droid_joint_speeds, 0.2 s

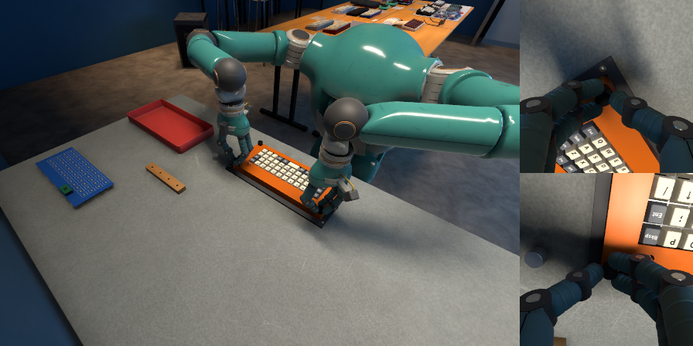R joints 117 63 -69 103 97 -95 -34, 515 -140 44, 0 -1 -100, -20 98 -1, 5, tips 0 -11 145, 12 10 146, -12 12 147. L joints 128 65 -85 104 -77 85 33, 515 136 44, 0 0 -100, 84 -55 0, 5, tips 0 11 145, 12 -10 146, -12 -11 146. Torso joints 316. Base. Camera 887 257 501, -56 -46 -69, -64 76 1

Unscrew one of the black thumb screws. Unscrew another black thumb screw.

[-0.13, -0.04, 0.05, -0.01, -0.10, 0.02, -2.24, 1.00, 0.000, 0.000, 0.000, 0.000, 0.000, 0.000, 0.000, 0.000, 0.000, 0.00, 0.00, -0.14, 0.00, 0.00, -0.12, 2.18, 1.00, 0.000, 0.009, 0.005, 0.000, 0.000, 0.000, 0.000, -0.004, 0.006, 0.032, 0.000, 0.000, 0.00]
